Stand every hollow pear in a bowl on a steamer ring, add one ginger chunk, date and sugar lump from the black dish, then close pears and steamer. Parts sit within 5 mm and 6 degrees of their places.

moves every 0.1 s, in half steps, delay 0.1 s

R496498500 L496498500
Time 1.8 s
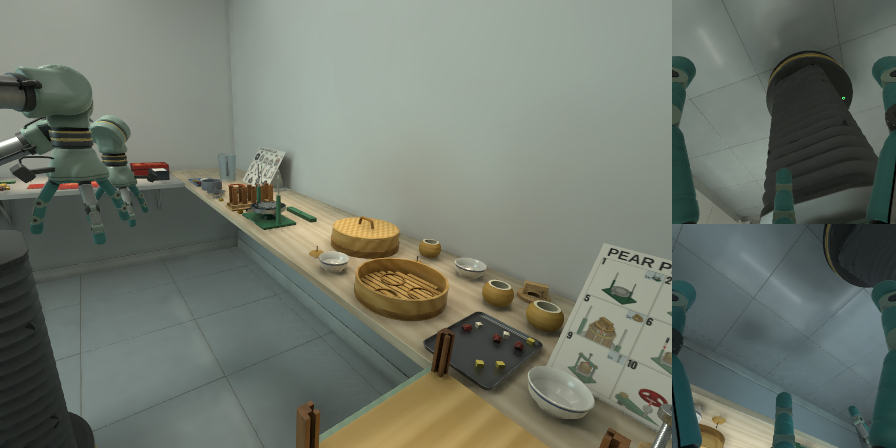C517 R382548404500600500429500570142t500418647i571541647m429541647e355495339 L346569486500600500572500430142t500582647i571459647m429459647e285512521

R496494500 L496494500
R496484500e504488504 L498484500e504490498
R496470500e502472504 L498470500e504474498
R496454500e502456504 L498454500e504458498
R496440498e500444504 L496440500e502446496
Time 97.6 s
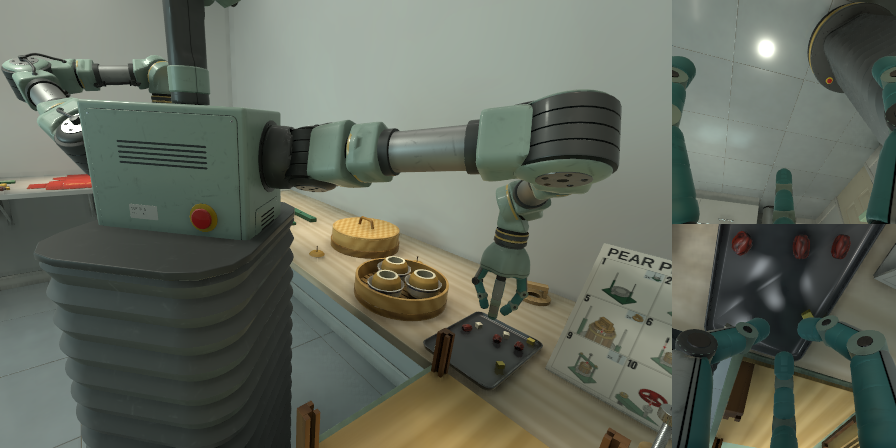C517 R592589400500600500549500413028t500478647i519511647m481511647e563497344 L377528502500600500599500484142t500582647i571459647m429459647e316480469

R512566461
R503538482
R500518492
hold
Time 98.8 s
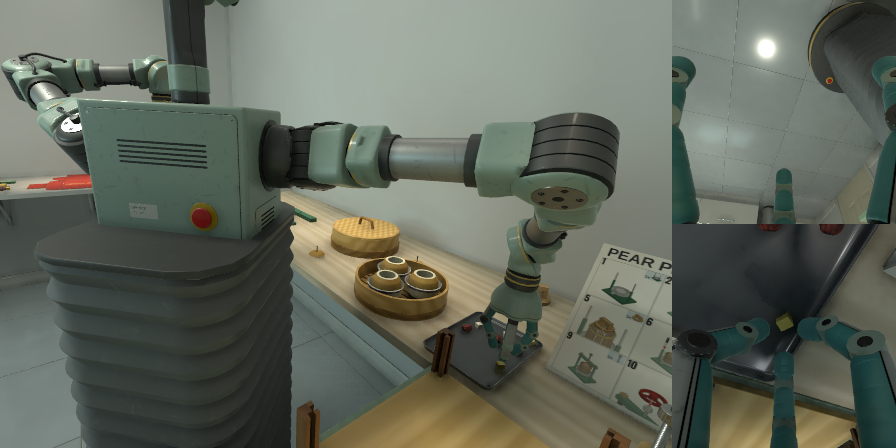C517 R594607394500600500551500414028t500478647i519511647m481511647e565503346 L377528502500600500599500484142t500582647i571459647m429459647e316480469

R494538500500500498500e508524510
R496522498
hold
hold
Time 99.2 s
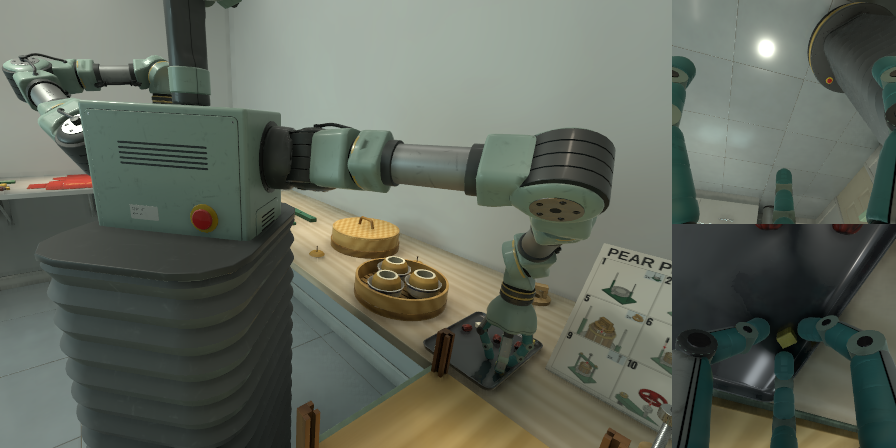C517 R593611394501600500551500414028t500478647i519511647m481511647e566506347 L377528502500600500599500484142t500582647i571459647m429459647e316480469

Rt500505500i496498500m504497500
Rt500506500i495497500m505497500
Rt500506500m505497500
Rt500506500i495497500m505497500
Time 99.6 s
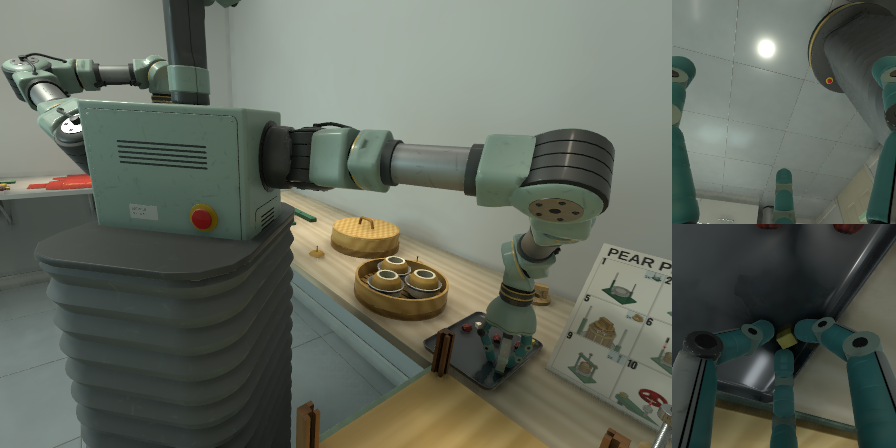C517 R593611394501600500551500414018t500483647i515509647m486508647e566506347 L377528502500600500599500484142t500582647i571459647m429459647e316480469

Rt500506500i495497500m505497500
Rt500506500i495497500m505497500
Rt500503498i496498497m504498497
Ri496498497m504497497
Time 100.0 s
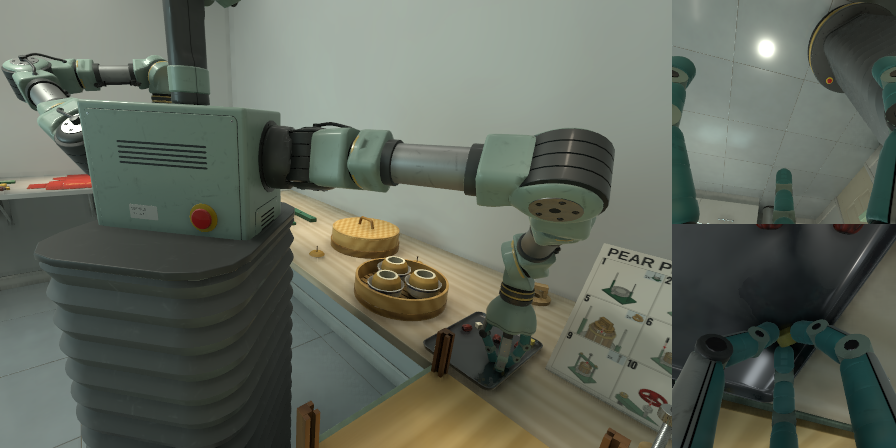C517 R593611394501600500551500414012t500486647i513507647m488507647e566506347 L377528502500600500599500484142t500582647i571459647m429459647e316480469

hold
hold
Rm504498498
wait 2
R498490498
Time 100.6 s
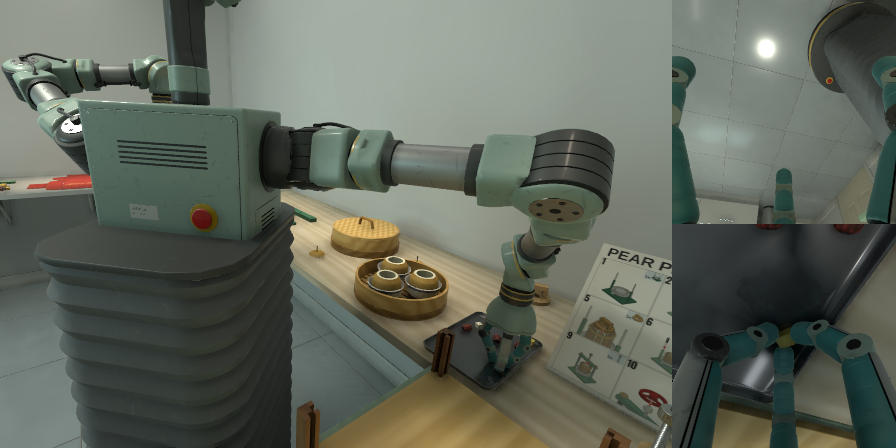C517 R593611394501600500551500414012t500486647i513507647m488507647e566506347 L377528502500600500599500484142t500582647i571459647m429459647e316480469

R498480498
R498460498
R498442500
R494420504
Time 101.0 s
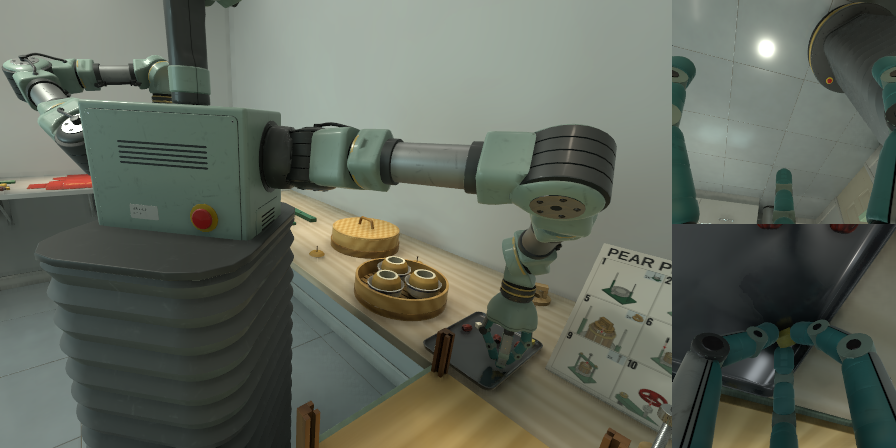C517 R593607394501600500551500414012t500486647i513507647m488507647e565504346 L377528502500600500599500484142t500582647i571459647m429459647e316480469

R488404511500502500500e481456483
R471396529500504500500e483458487
R454396552500506500500e490464494
R433408575500510500500e505478514
